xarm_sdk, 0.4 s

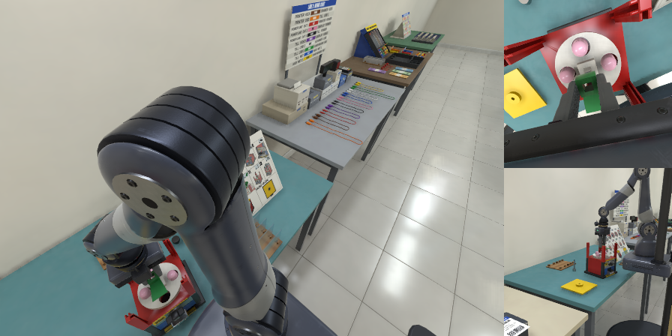R 326 127 967, 0 0 -100, -22 -98 0, 27. Base. Camera -5 92 1560, 47 -54 -70, -75 -66 0
arm.set_servo_cartesian([325.7, 126.9, 966.8, 179.9, -0.2, -12.6])
arm.set_gripper_position(208)
base.move(0.0, 0.0, 0.0)

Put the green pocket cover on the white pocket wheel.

arm.set_servo_cartesian([326.0, 126.9, 958.7, 179.9, -0.2, -12.1])
arm.set_gripper_position(147)
base.move(0.0, 0.1, 0.0)
